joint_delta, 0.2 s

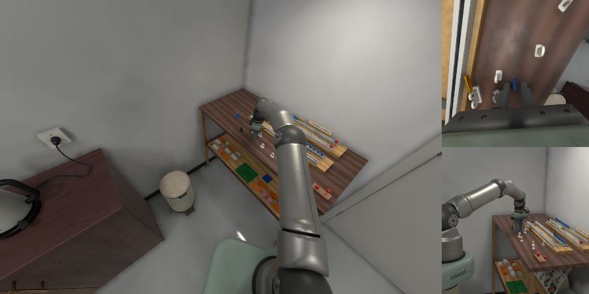R joints -5 73 21 41 -21 69 -59, 744 153 847, 0 0 -100, -98 21 0, 22. Torso joints 536. Base. Camera 7 171 1545, 63 18 -75, 27 -96 0

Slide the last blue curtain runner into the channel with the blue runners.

R500500500500500500502500 B500500500
